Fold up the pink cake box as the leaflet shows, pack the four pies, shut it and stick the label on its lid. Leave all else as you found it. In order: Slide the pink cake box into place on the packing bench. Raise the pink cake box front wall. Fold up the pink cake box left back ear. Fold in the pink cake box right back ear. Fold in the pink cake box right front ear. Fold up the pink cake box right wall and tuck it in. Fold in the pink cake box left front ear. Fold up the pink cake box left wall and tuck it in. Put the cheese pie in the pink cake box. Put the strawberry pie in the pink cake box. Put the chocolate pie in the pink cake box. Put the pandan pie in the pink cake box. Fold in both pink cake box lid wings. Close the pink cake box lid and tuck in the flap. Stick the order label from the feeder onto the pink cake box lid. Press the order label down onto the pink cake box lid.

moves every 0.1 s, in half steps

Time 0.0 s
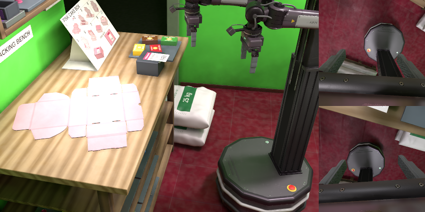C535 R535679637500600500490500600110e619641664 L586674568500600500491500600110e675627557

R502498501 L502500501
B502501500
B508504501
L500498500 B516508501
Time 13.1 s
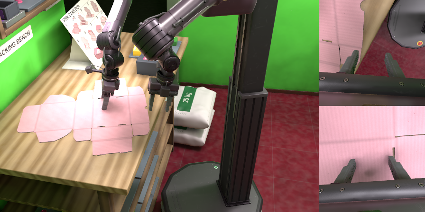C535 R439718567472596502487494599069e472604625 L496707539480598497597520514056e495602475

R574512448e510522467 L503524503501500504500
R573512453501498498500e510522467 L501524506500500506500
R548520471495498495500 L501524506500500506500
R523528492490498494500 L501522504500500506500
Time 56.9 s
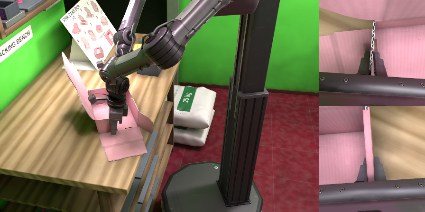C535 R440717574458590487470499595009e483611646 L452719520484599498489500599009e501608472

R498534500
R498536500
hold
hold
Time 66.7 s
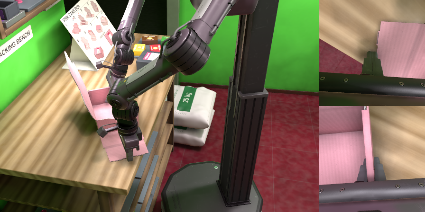C535 R440718573460591488469500595009e483612646 L470720483499600501469499595000e515599451

L496490516504500501500
L496482516511500503500
L496474517520500505500
L495470522527500508500
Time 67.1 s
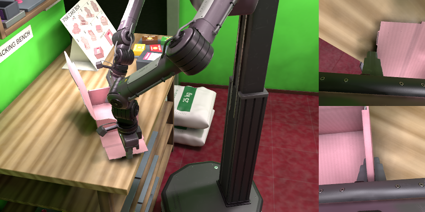C535 R440718573460591488470499595009e483612646 L470717484497600507468492595000e518598448

L495468528532500511500
L494468533536502512500
L493470537536502512500
L490478542534502512528
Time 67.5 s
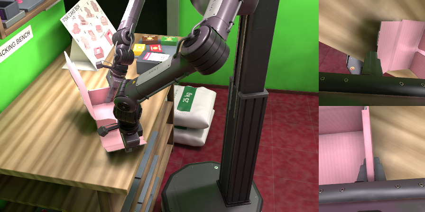C535 R440718573460591488470499595009e483612646 L469710487490595529470469590000e526594442

L490502542532502511500
L490526542527502508500
L495522522516500504500
L500506508
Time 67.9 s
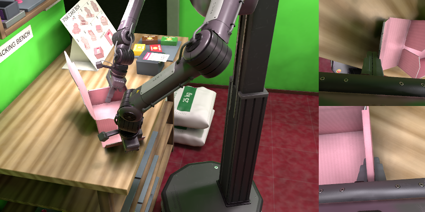C535 R440718573460591488470500595009e483612646 L467713493485588546472452583006e527598444

hold
hold
hold
hold
L494484526496500499540e486492501
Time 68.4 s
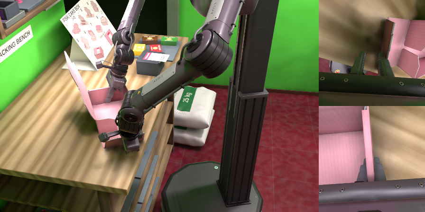C535 R440718573460591488470500595009e483612646 L467713493484587546473451583028e528598443

L487466547493500498540
L482454560491502498540
L483454562489502497540
L485456553484500494540
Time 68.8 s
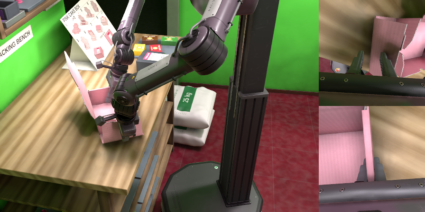C535 R440718573460591488470500595009e483612646 L464705502487591540472458586042e523595444

L484460551482500494540
L483468554482500494500
L482476558483500496500
L481486563487500497500e445508543
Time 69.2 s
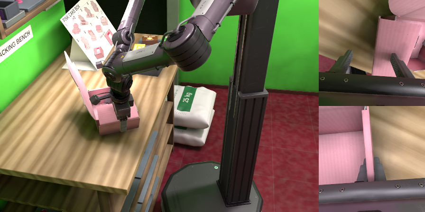C535 R440718573460591488470500595009e483612646 L460698514491596528470471591081e514596449

L479498563492498500495e451512543
L482512558495498505500e467518539
L484524551495498512483e478524534
L489534540490496517500e486526533
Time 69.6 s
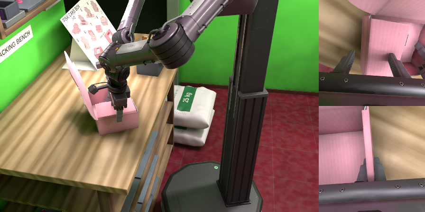C535 R440718573460591488470500595009e483612646 L456700526486596522470474592065e506599458

L494540526484494518477
L497540513478494520500
L499538511474496521500
L499534513474496521500
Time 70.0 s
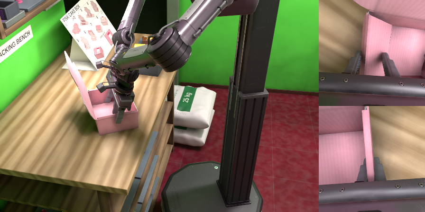C535 R440718573460591488470499595009e483611646 L455708527472596504469487594044e504605464

L500530508476496520500
L501528504480498519500
L498526500484500518496
L498522500493500512500
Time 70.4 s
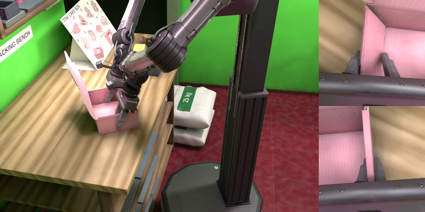C535 R440718573460591488470500595009e483612646 L455713527458590486468500595043e503609471

L500518500499500504500
L501512496500500500500e493498506
L504504493500500500490
L503498489500500500490
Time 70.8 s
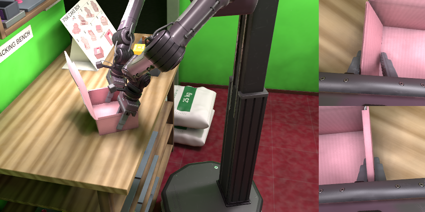C535 R440718573460591488470500595009e483612646 L455715526457589486469500595035e502609471

L503496487500500500490
L503494487500500500490
L502496491498500500490
L502496491498500500490
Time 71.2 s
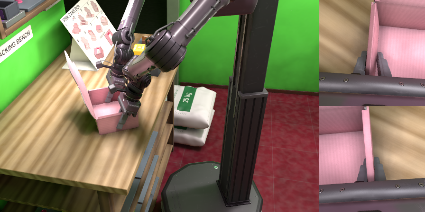C535 R440718573460591487470500595009e483612646 L456715525457589486469500595020e503608470

L500496494500500500490
L499496496500500502491
L500496500500500502493
L500498500500498500494
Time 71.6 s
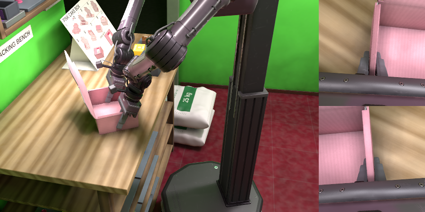C535 R440718573460591487470501595009e483611646 L456714524457589486469500595010e503608469

L499498502500498500495
L499496502500500502495
hold
hold
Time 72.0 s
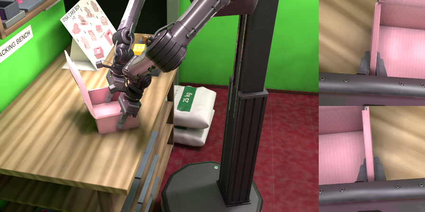C535 R440718573460591487470501595009e483611646 L456714523457589485469501595009e503608469

L499498504502498501500
hold
hold
L499496504
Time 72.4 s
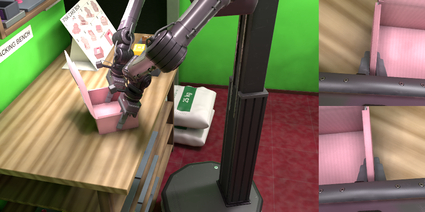C535 R440718573460591487470501595009e483611646 L456715523457589485469501595008e503608469

hold
hold
L499500502502498501507
L498504500
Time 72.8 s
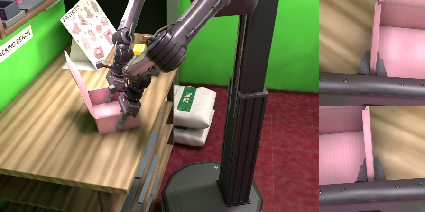C535 R440718573460591487470500595009e483612646 L456715523457589485469501595008e503608469

L498512500
L498520500
L499528502500500500507
L500536502500500500507
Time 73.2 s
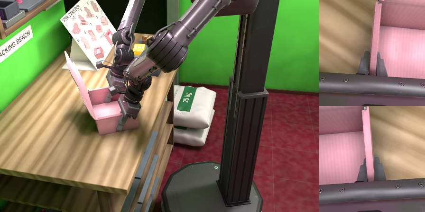C535 R440718573460591488470500595009e483612646 L456716523457589486469500595010e503608470

L500534502
L500530500499500502507
hold
hold
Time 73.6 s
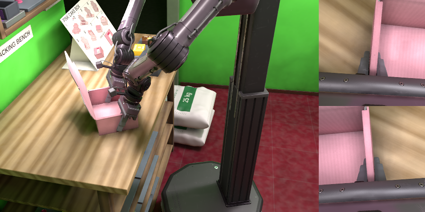C535 R440718573460591488470499595009e483612645 L456717523458590486469500595010e503609470

R500506500 L498510500499500504492e494500508
R502496501 L499498502e492494502
R513494511498504509500 L498494509499506504500
R530494519498512507500 L501496514499514504500
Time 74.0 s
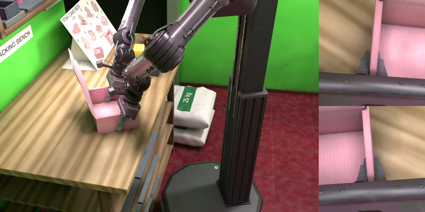C535 R440717574458590488472499596009e484612648 L455717524456589487471500596009e502608470

R550496527499520504500 L507498521500522500500
R560498532499526502500e520504522 L506498525500528500500
R562498534499528502500 L503498530500530500500
R562500534500530502500 L502500532501530498500
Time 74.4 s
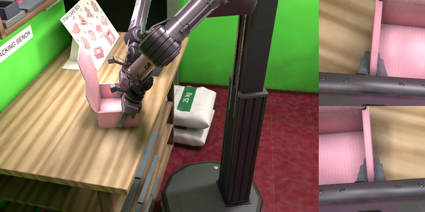C535 R451717582455589497492500600009e489613653 L456716529453588496492500600009e499605471

R562500534500530502500 L503502534501530498500
R559498530500528502500 L501502537500530498500e480488519
R554498526500526502500 L503502534500526498500e481490521
R546498519500522502500 L503500528500522498500e485492516
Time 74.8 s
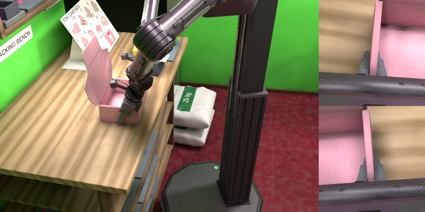C535 R464717589456589508516499599009e496616657 L456717537454589507515500599009e495602474

R534500512500514502500 L503500520500514498500
R522500507500508502500 L501500514500508498500
hold
R506498499
